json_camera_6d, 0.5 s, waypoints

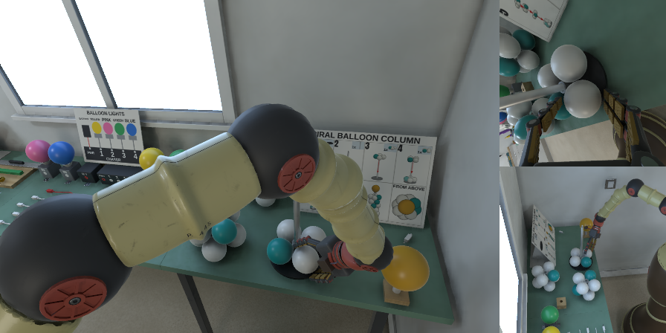R 170 271 878, -32 34 88, 55 83 -12, 89. Camera 822, -10 -79 -60
{"arm": {"position": [0.170, 0.271, 0.878], "rotation": [0.774, -0.446, 0.449, 0.549, 0.827, -0.124], "gripper": 0.089}}

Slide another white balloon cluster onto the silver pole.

{"arm": {"position": [0.121, 0.220, 0.812], "rotation": [0.843, -0.385, 0.375, 0.482, 0.850, -0.213], "gripper": 0.089}}
